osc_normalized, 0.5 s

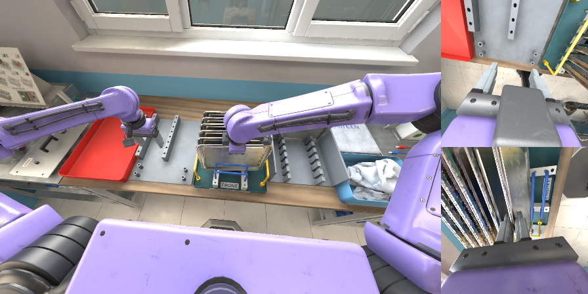R 422 -20 1051, 28 3 -96, -96 -8 -28, 11. L 419 310 1040, 0 0 -100, -1 -100 0, 70. Base. Head 5 58. Camera 119 6 1530, 53 5 -85, 9 -100 0

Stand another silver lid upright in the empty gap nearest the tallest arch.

[-0.001, 0.000, -0.010, 0.002, -0.005, -0.001, 0.44, 0.000, 0.000, 0.000, 0.000, 0.000, 0.000, -0.49, 0.000, 0.000, 0.000, 0.000, 0.000]
